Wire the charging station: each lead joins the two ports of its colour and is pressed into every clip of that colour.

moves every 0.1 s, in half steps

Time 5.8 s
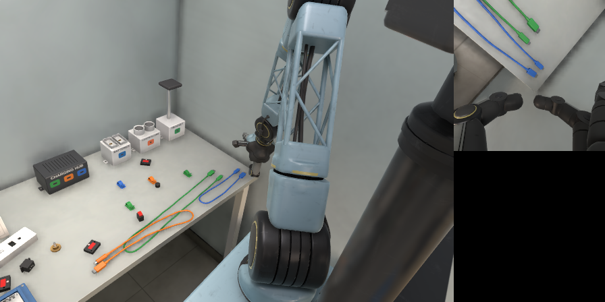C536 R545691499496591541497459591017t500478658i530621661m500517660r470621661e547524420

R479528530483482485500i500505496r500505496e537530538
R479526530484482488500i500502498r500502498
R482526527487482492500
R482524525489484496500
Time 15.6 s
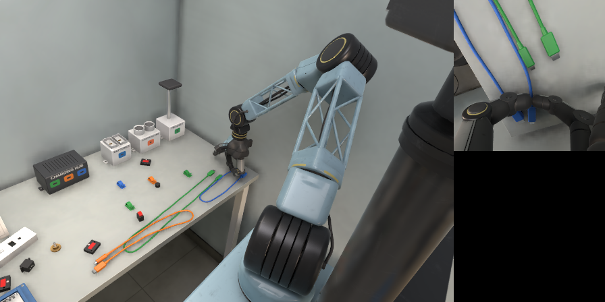C536 R531716515500600500458500591000t500492659i530625657m500513661r470625657e584566450

R502460500t500512490i500492507m500477485r500492507
R502470500t500514490i500493506m500476484r500493506
R500482500i500492506r500492506
Ri500492506r500492506
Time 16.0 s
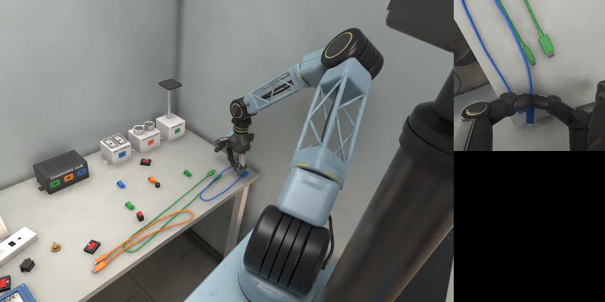C536 R531709515500600500458500591000t500491658i530617664m500512661r470617664e585563448

Ri500492506r500492506
Ri500492505r500492505
hold
R496498499507498503500
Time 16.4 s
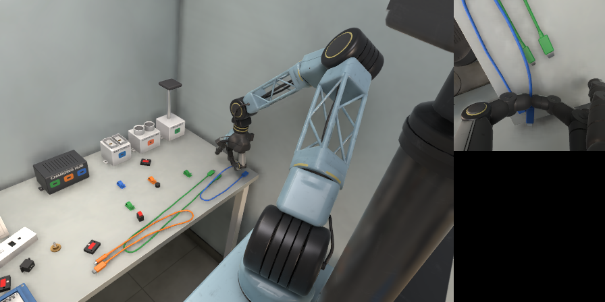C536 R531709515500600500458500591000t500491658i530606671m500512661r470606671e585563448

R489494494518494511500i500495503r500495503e509472478
R478490489527488518500i500493503m500476484r500493503e513462467
R465486486528482520500e511462468
R453484484527478518500
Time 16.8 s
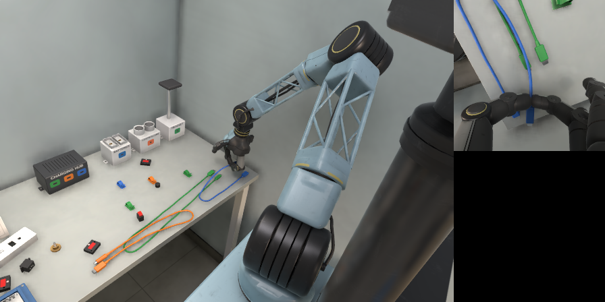C536 R526707514490598515452482586000t500491658i530599674m500512661r470599674e586556442

R447482485525474518500i500495502r500495502
R444480481525472516500
R444480483525472514500
R449482484520476511500
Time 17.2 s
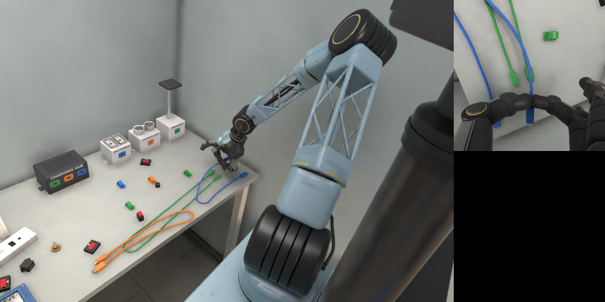C536 R515703511475592529440462570000t500491658i530595676m500512661r470595676e581549438

R462486488511484506500
R477492494507488505500
R479494493507490503500
R478494491507490503500
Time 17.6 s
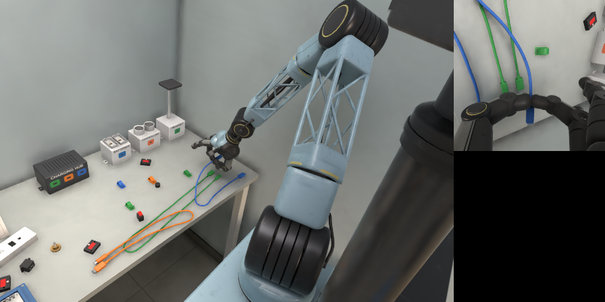C536 R509701509468589533435454561000t500491658i530595676m500512661r470595676e573544437

R474492492507490503500e418468493
R474492492507488503500e403468492
R452482490512478502500e398468487
R432476483514470500500e412474482
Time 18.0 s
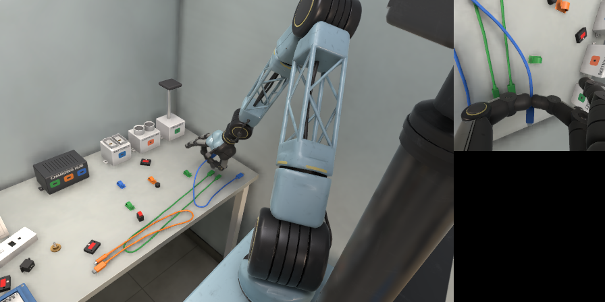C536 R501699508463586534430449550000t500491658i530595676m500512661r470595676e555538436

R424472480514468498500e422478481
R422472481512466496500e442482483
R420472481509464492500e465488488
R422472483509466490500e476490488
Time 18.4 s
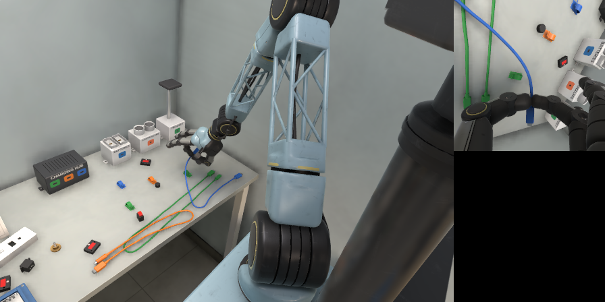C536 R485693504457585532419448527000t500491658i530595676m500512661r470595676e542534432

R424474482507468491500e463488484
R424474480505468491500e444486481
R424474482504468489500e431486475
R424472484506466487500e422486470
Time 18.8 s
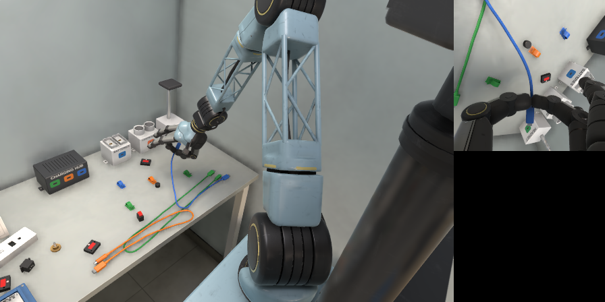C536 R469687500457586526411454505000t500491658i530595676m500512661r470595676e532531428

R422474483504466485500e415488465
R420472483503466483500e417490465
R422472481503466481500e423494466
R422472483503466481500e430496469
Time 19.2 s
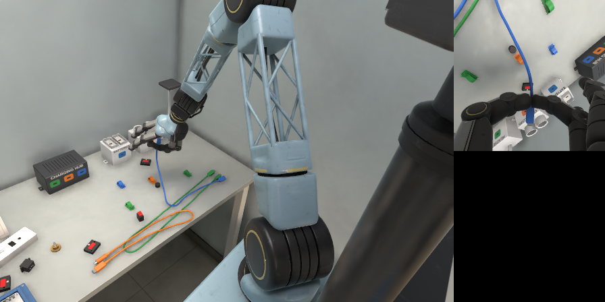C536 R453682496461591518408464482000t500491658i530595676m500512661r470594676e516529422

R422474483501466482500e437502474
R424476484501466482500e437506476
R429478486501468480500e433510477
R431482487500468478500
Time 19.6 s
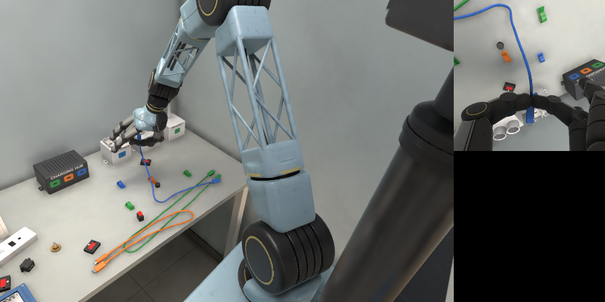C536 R437677493471595510412477459000t500491658i530595676m500512661r470594676e502530417

R442498491500470478500
R455518499500470478500
R480544512498472476500
R497568521494476475500
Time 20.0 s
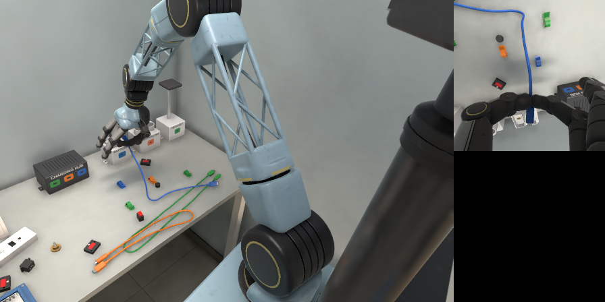C536 R428680493485599505420491441000t500491658i530595676m500512661r470595676e489537417

R513586528489480473500
R519590531488482474500
R519588531486482476500
R515582530487484480500
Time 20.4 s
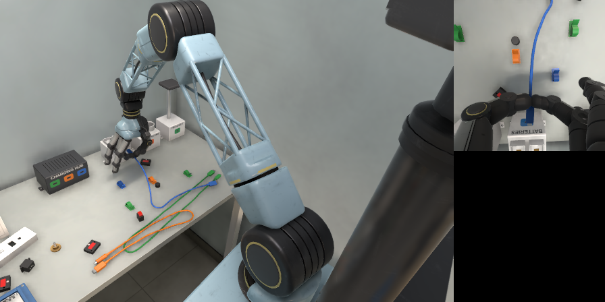C536 R432698498504600495428499430000t500491658i530595676m500512661r470595676e479555428

R503566530490490488500
R492548526495494495500
R487526518
R488514512
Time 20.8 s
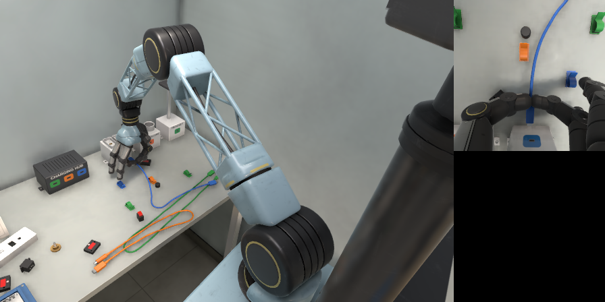C536 R431709503510599490432499427000t500491658i530595676m500512661r470595676e475568435

hold
R496500503
hold
R500500500
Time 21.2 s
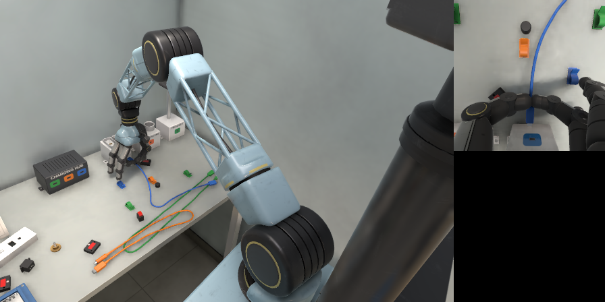C536 R430709504510599490432500427000t500491658i530595676m500512661r470595676e474569436

R500500500
R493500505
R483498509e486516500
R476500512498498500500
R475500510
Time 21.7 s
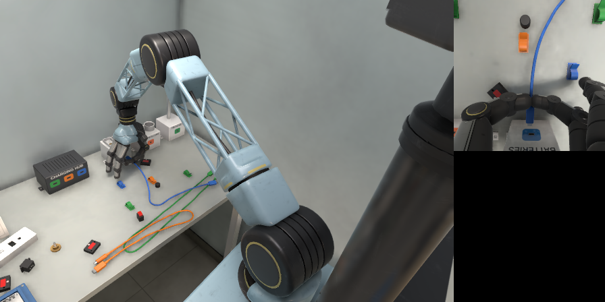C536 R427709506510599490432499426000t500491658i530595676m500512661r470595676e472572436

R482500511
R488498510
R491500508
R495502505
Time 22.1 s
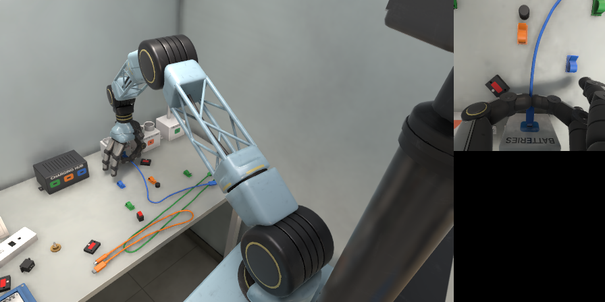C536 R424709508510599489433499426000t500491658i530595676m500512661r470595676e471575437

R496502503
R496502503
R494500503
R495500505
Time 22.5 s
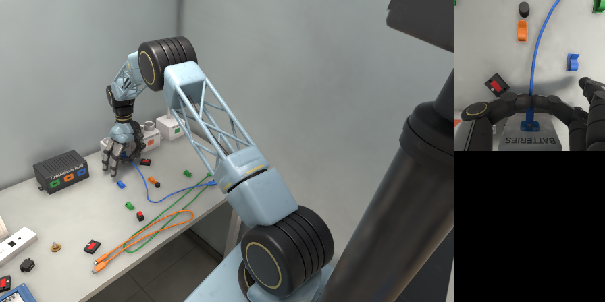C536 R424710508510599489433499426000t500491658i530595676m500512661r470594676e471576437

hold
hold
hold
R493498505
R487496508
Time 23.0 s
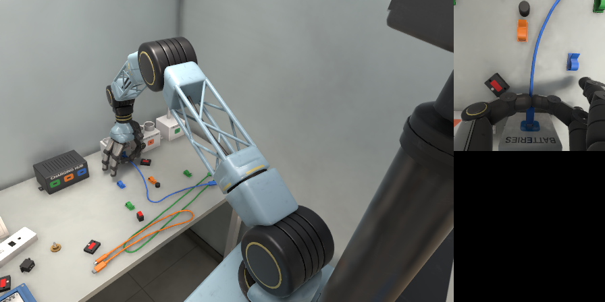C536 R424710509510599489433499426000t500491659i530595676m500512661r470595676e471577437

R486496511
R486498511
hold
R491498508
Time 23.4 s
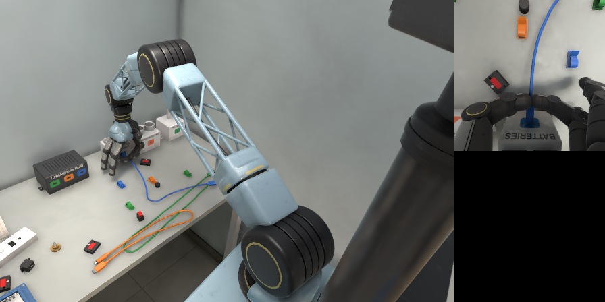C536 R423710509510599489433499426000t500491659i530595676m500512661r470595676e471578438

hold
hold
R498498500
R503498495
hold
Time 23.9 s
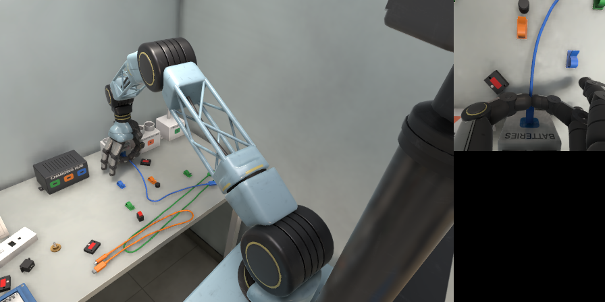C536 R423709509510599490433499426000t500491659i530595676m500511661r470595676e471577437

hold
hold
Rt500512490i500503499m500478485r500503499
Rt500503495i500513493m500489492r500513493
Rt500492498i500524486m500502497r500524486
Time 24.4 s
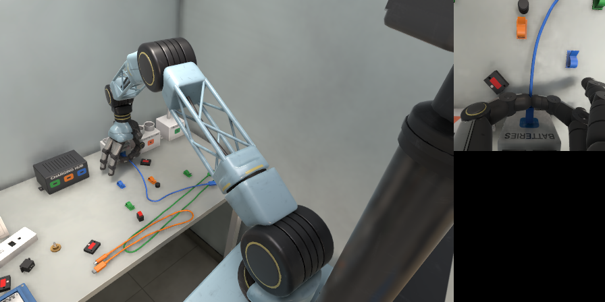C536 R423709509510599490433499426000t500490658i530602673m500511660r470602673e471577437

Rt500489500i500521487m500507500r500521487
Rt500488501i500515489m500509501r500515489
Rt500493501i500510492m500506501r500510492
Rt500497500
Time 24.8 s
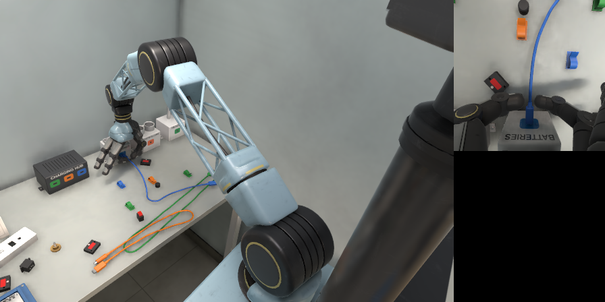C536 R423709509510599490433499426016t500480658i530623658m500518660r470623658e471576437

hold
R502498500
R502494500
R504488497
R507480493
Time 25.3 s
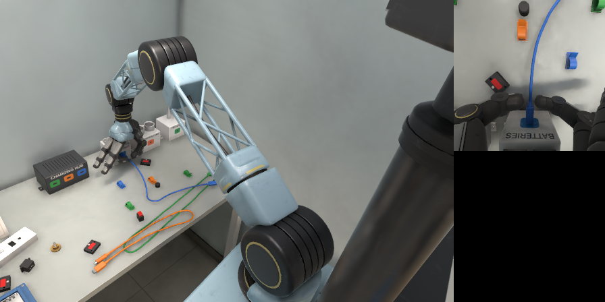C536 R423708509510599490433499426016t500479658i530625657m500518660r470625657e471575437

R516472485
R528468475
R537464467
R540464463
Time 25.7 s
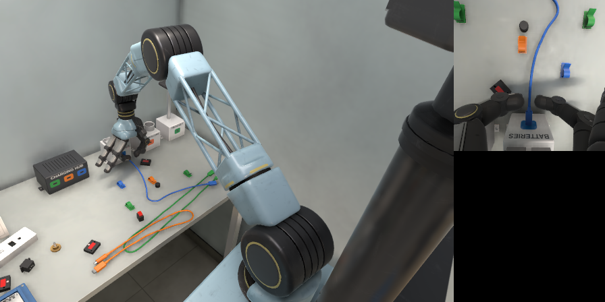C536 R428702504510599490433499426016t500479658i530625657m500518660r470625657e475566434

R537470467
R527480477
R514488488
R505496495
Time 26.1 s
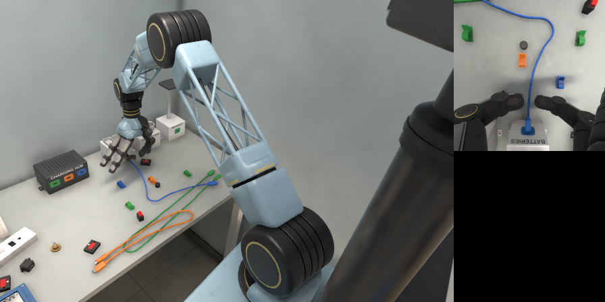C536 R434698499510599490433499426016t500479658i530625657m500518660r470625657e478558430

hold
R500500500
hold
R502500500502502500500t500499500m500501500
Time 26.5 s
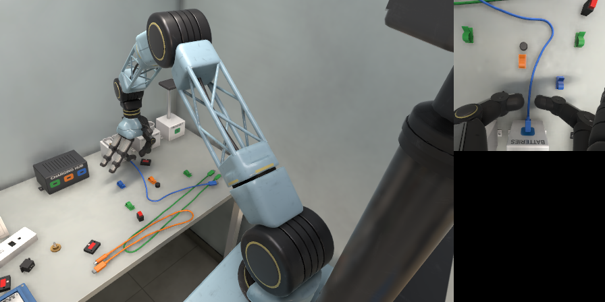C536 R434697499510599490433499426016t500479658i530625657m500518660r470625657e478558430

R504500499505504503500
R510500498512506508500
R515500495519510515500
R521502494523516518500
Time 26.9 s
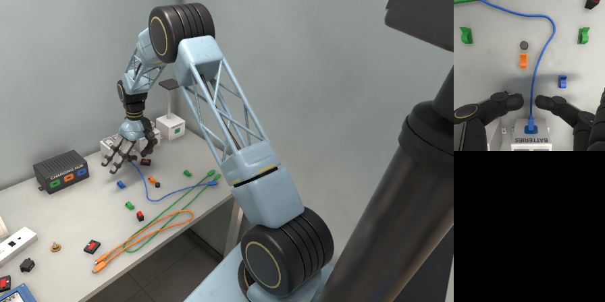C536 R436698499504600497429501429017t500479657i530625657m500519660r470625657e480553427

R525502494524520520500
R530504495522522521500
R534504494520526521500
R537504494515528520500
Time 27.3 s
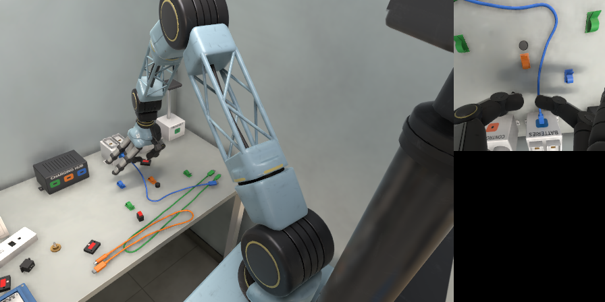C536 R441699498491599513419500442017t500479657i530625657m500519660r470625657e487544423

R539504493511530518500
R542504495509532519500
R542506495509534519500
R542506495507532517500
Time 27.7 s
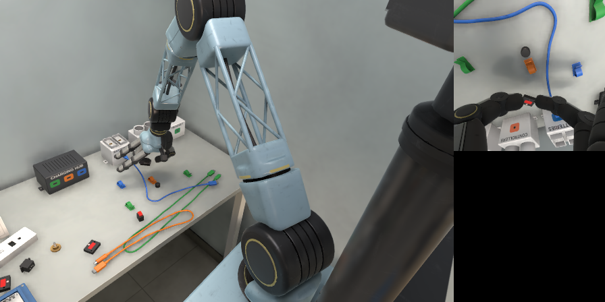C536 R449699497482595524408492462017t500479657i530625657m500519660r470625657e495539423

R544508495505532517500
R544508495503534518500
R546506496503534518500
R544504495501534516500
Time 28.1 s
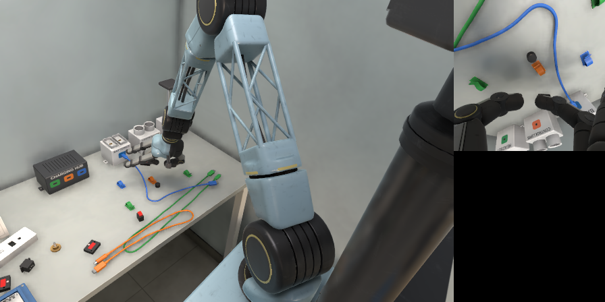C536 R458701496477592532403481485017t500479657i530625657m500519660r470625657e506537427

R544506495498534514500
R544506495496536515500
R544508497496536515500
R546508496494536513500
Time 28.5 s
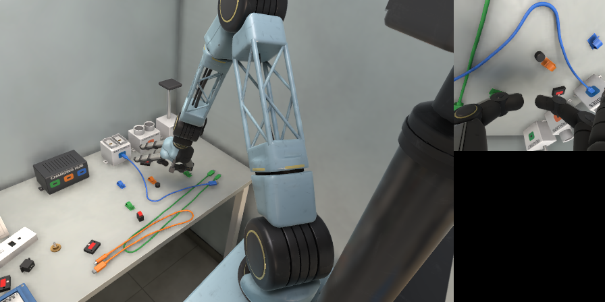C536 R468702496476590537405471510017t500479657i530625657m500519660r470625657e517536431

R544508497492534512500e543502513
R544506495489534510500e534498509
R544506497489536508500e521498503
R542504497487536506500
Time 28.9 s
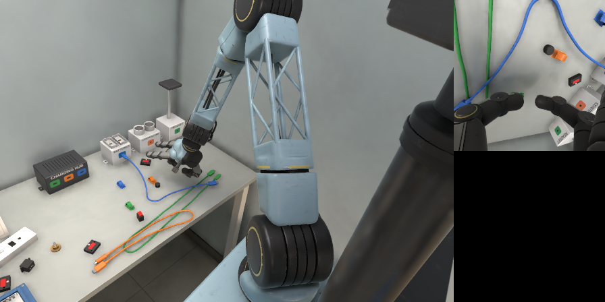C536 R477703495479591537413465536017t500479657i530625657m500519660r470625657e524536432

R540506497487534504500
R540506497485534505500
R542506497484534503500
R542506499482534501500
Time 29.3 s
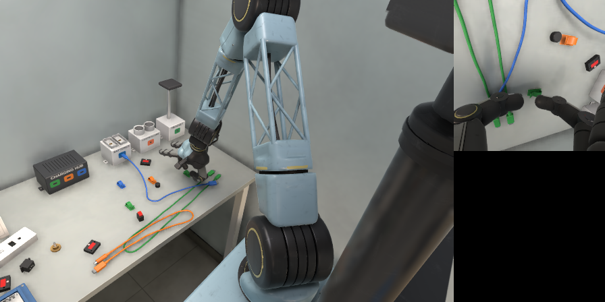C536 R486705494484594531427467560017t500479657i530625657m500519660r470625657e521535431

R538506500482534499500
R536510500481534497500
R536512498479534495500
R536514500479532495500
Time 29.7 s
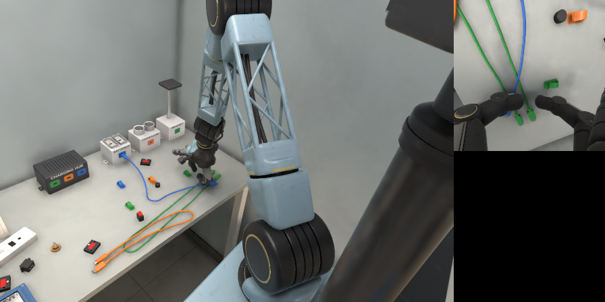C536 R494707494490597521444477580017t500479657i530625657m500519660r470625657e505537426

R536514500479530493500
R535514500478530491500e418540495
R530512499476528492500e425546500
R524510500481522493500
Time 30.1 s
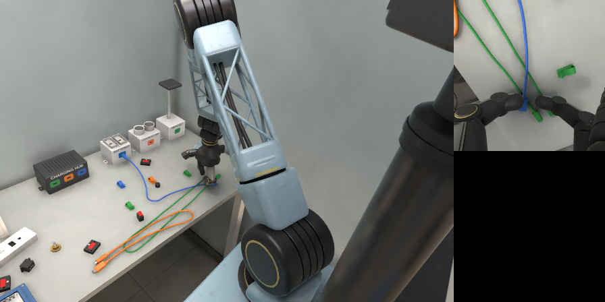C536 R501710493497600507462493592017t500479657i530625657m500519660r470625657e490544426

R518508501487514494500
R510504500493508495500
hold
hold
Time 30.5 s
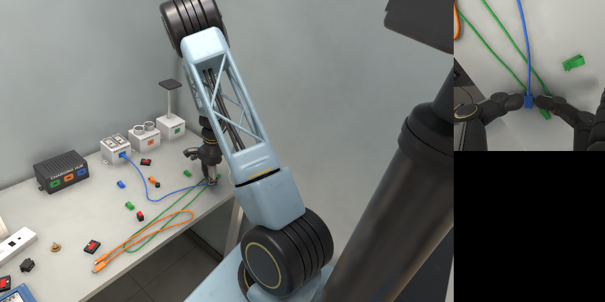C536 R503711493500600500469500595017t500479657i530625657m500519660r470625657e485549427

R502498500500500500500
hold
R498504498
R496512499500498500500
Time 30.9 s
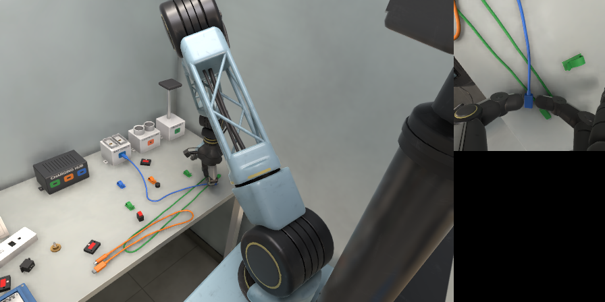C536 R503711493500600500469500595017t500479657i530625657m500519660r470625657e485549427

R496520499500496500500
R496524499
R498524498500498500500
R498520498
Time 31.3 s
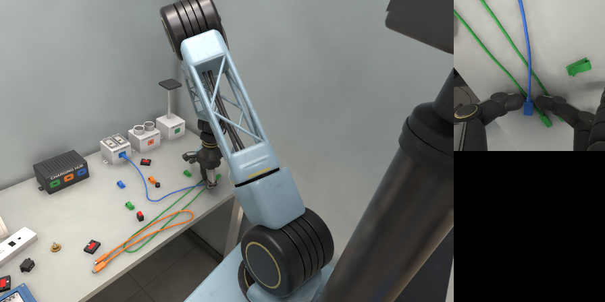C536 R503715493501600500467500594017t500479657i530625657m500519660r470625657e485551429

R498514500
R500508500
R500504500
hold
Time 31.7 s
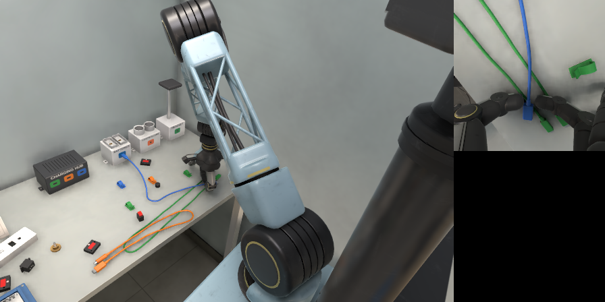C536 R503718493501600500467500594017t500479657i530625657m500519660r470625657e485552431

hold
R500500500t500504500m500497500
Rt500505500m500495500
hold
Rt500504500m500495500
